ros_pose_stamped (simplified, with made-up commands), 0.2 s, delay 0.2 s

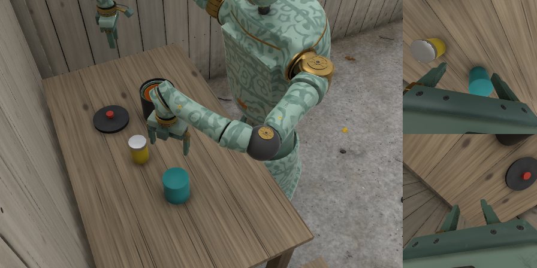R 475 -407 196, 0 1 -100, 57 82 1, 49. L 533 106 136, 1 0 -100, -56 83 -1, 104. Base. Camera 866 805 1090, -35 -54 -76, -84 55 0
right_pose: {position: {x: 0.4749, y: -0.4074, z: 0.1955}, orientation: {x: -0.300, y: -0.954, z: -0.003, w: 0.000}}
right_gripper: {position: 0.0491}
left_pose: {position: {x: 0.5325, y: 0.1064, z: 0.1360}, orientation: {x: -0.292, y: 0.956, z: -0.003, w: 0.005}}
left_gripper: {position: 0.1040}
base: {forward: 0.0000, left: 0.0000, turn_left: 0.000}

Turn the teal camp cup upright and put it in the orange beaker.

right_pose: {position: {x: 0.4749, y: -0.4075, z: 0.1955}, orientation: {x: -0.301, y: -0.954, z: -0.003, w: 0.000}}
left_pose: {position: {x: 0.5626, y: 0.1857, z: 0.1213}, orientation: {x: -0.293, y: 0.956, z: -0.001, w: 0.005}}
